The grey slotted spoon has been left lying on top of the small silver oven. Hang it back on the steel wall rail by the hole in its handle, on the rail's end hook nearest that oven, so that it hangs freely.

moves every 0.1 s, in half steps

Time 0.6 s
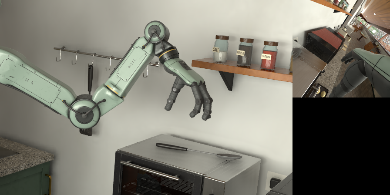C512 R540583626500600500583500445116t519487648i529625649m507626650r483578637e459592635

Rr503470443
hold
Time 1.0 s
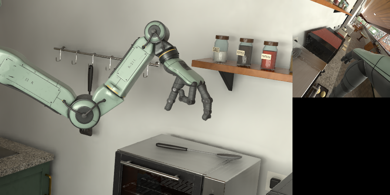C512 R540583626500600500583500445116t519487647i530625649m508626650r486548580e459592635

R502504506500494500500t500504501i500494501m500496500
R505510516500486500500t500507501i500491501m500493500
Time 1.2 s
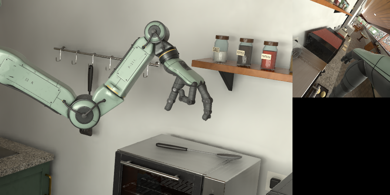C512 R540583627500600500584500446116t519488648i530623650m508625650r486548580e459593635

R507518530501478502500t500510501i500489500m500490500
R509526538501470502500t500510500i500489500m500489500
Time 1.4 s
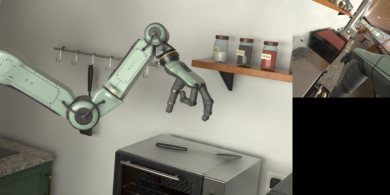C512 R541585630499600500588500453105t520494649i530615650m508619650r486548580e458594636

R511528544501464502500t500511500i500489500m500489500
R509528546501462502500t500511500i501490500m500489500
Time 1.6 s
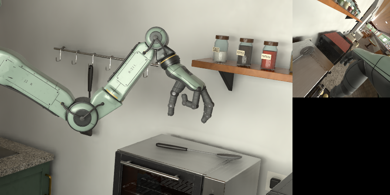C512 R542588635499600500594501466091t520500649i530609650m508612650r486548580e457595636

R508530544501464502500t500511500i500489500m500489500
R508530544501464502500t500511500i500489500m500489500
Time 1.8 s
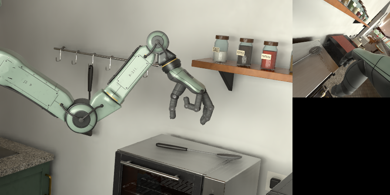C512 R543592640498600500598502479078t520507649i531602650m508605650r486548580e456597636

R509528546503464500500t500511500i500489500m500489500
R509528546503464500500t500510500i500489500m500489500
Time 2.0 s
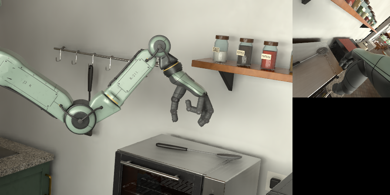C512 R544595645497600500600503493064t520514649i530595650m508598650r486548580e455597637

R506528545501464502500t500510500i500489500m500489500
R506528545503464500500t500509500i500495500m500489500
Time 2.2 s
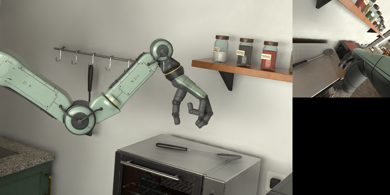C512 R545598650496600499600504507051t520520649i531588650m508591650r486548580e455598637

R505528546503464500500t500509500i500496500m500495500
R504530545503464500500t500503500m500496500
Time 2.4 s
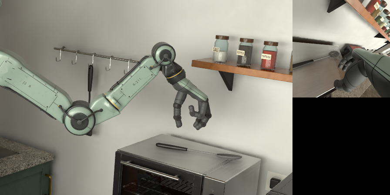C512 R546601655496600499598504521042t520525649i531586650m508586650r486548580e455598638

R506528545503462500500t500503500i500498500
R506528545503464500500t500502499i500497499m500497499r500500499
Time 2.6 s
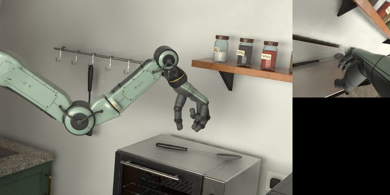C512 R546604660496600499594504535039t520527649i531584650m508585650r486548580e455598638

R505528544503464500500t500509498i500495499m500495498r500500497
R504530545503464500500t500501500i500499500m500499500r501500500
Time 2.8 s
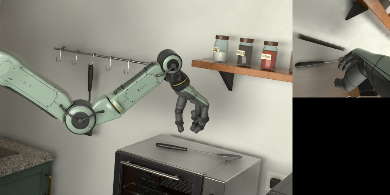C512 R547608665495600499588505548034t520529648i531582649m508583649r486548579e455597639

R504528545503464500500i500502501m500501501r500500501
R502528546503464500500
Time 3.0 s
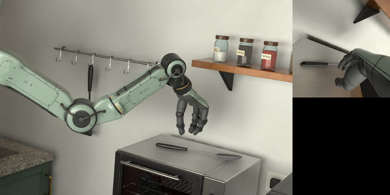C512 R547611670495600499580505560033t520530648i531582650m508582649r487548579e456596639

R502528546503464500500
R501528544503464500500
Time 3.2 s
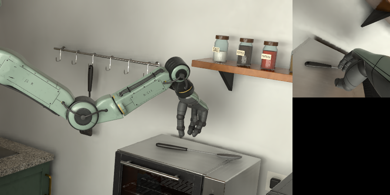C512 R547614676494600499571505570036t520529649i531584650m508583650r486548580e457594641

R501528544503464498500
R501528544503464498500
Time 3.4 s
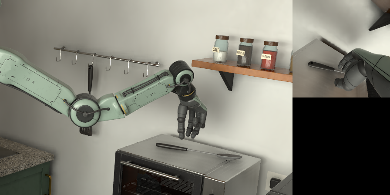C512 R548617681495600499560504580036t520529649i531584650m508583650r486548580e458592642

R500528540504468499500
R499524536503472500500
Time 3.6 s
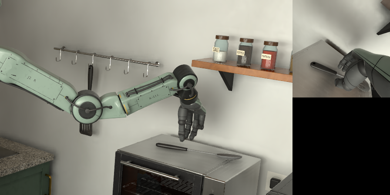C512 R548621685495600500549503587036t520529649i531584650m508583650r486548580e459589643

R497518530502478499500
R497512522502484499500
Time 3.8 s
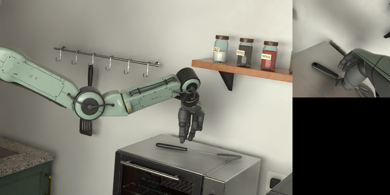C512 R547623689495600500541502591036t520529649i531584650m508583650r486548580e461587645

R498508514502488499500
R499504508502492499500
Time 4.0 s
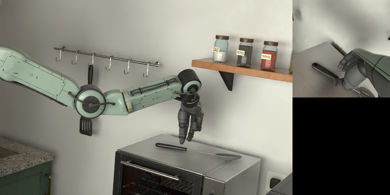C512 R547624691495600500537502593036t520529649i531584650m508583650r486548580e461585645

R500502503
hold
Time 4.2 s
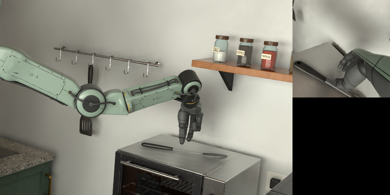C512 R547624691496600500535502594036t520529649i531584650m508583650r486548580e461585645

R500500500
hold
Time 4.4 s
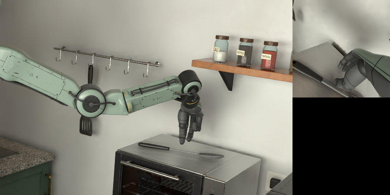C512 R547624691496600500535501594036t520529649i531584650m508583650r486548580e461585646

hold
R496500498
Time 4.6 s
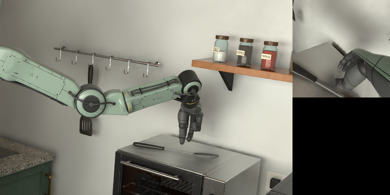C512 R547624691496600500535501594036t520529649i531584650m508583650r486548580e461585646

R478500497500498500500
R455500494
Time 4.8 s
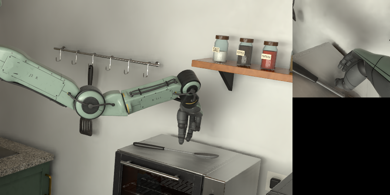C512 R545624691496600500535501594036t520529649i531584650m508583650r486548580e460588645

R438500491500498500500
R433500490
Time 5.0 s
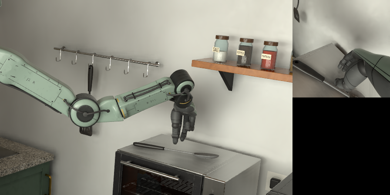C512 R539624690497600500534501594036t520529649i531584650m508583650r486548580e456595645

R441500492500498503500
R455500494500496503500
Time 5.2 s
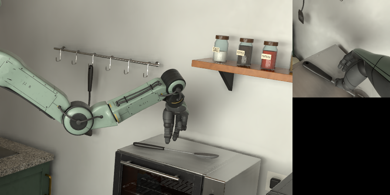C512 R532624689497600500534501594036t520529649i531584650m508583650r486548580e452601644

R473500498
R484502499
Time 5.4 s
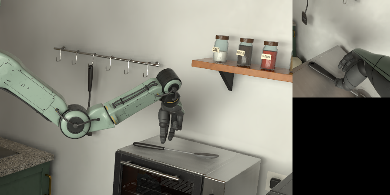C512 R529624689496600500533501594036t520529649i531584650m508583650r486548580e450604644

R493500500
hold
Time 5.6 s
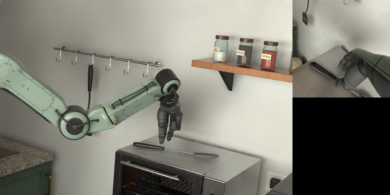C512 R528624689496600500533501594036t520529649i531584650m508583650r486548580e449604644

hold
hold
